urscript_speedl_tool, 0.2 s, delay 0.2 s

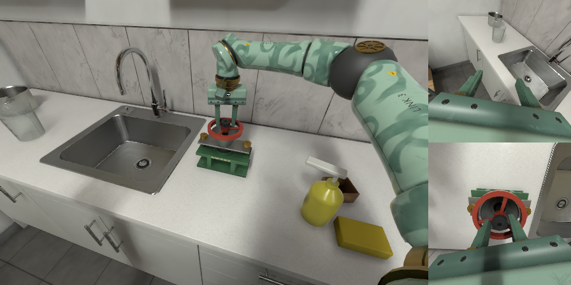R 38 327 527, 0 100 1, -100 0 2, 39. L -478 229 209, -46 50 73, 84 -1 54, 72. Base. Head -28 38. Camera 1399, 0 62 79, 100 0 0

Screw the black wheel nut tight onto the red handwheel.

speedl(in_tool([0.002, 0.000, -0.002, 0.00, 0.00, -0.01]), a=5) # right
rq_move(206) # right
speedl(in_tool([0.000, 0.000, 0.000, 0.00, 0.00, 0.00]), a=5) # left
rq_move(89) # left
set_base([0.000, 0.000, 0.00])
set_head([0.00, 0.00])
